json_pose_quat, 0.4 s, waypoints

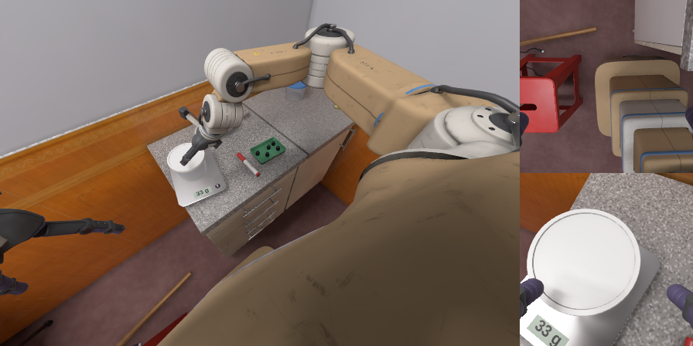R 495 -133 138, 55 21 -81, 35 -94 0, 103, tips 0 -61 146, 0 59 147. L 329 175 222, 0 0 -100, 0 -100 0, 126, tips 0 75 146, 0 -74 147. Camera 81 -45 553, 43 -36 -83, -64 -77 0
{"right": {"position": [0.495, -0.133, 0.138], "rotation": [0.055, -0.936, -0.167, -0.306], "gripper": 0.103, "thumb": [0.000, -0.061, 0.146], "index": [0.000, 0.059, 0.147]}, "left": {"position": [0.329, 0.175, 0.222], "rotation": [0.000, -1.000, 0.000, 0.001], "gripper": 0.126, "thumb": [0.000, 0.075, 0.146], "index": [0.000, -0.074, 0.147]}}

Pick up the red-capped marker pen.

{"right": {"position": [0.457, -0.205, 0.123], "rotation": [0.040, -0.936, -0.134, -0.322], "gripper": 0.078, "thumb": [0.000, -0.051, 0.146], "index": [0.000, 0.041, 0.147]}, "left": {"position": [0.329, 0.174, 0.223], "rotation": [0.001, -1.000, 0.000, 0.001]}}
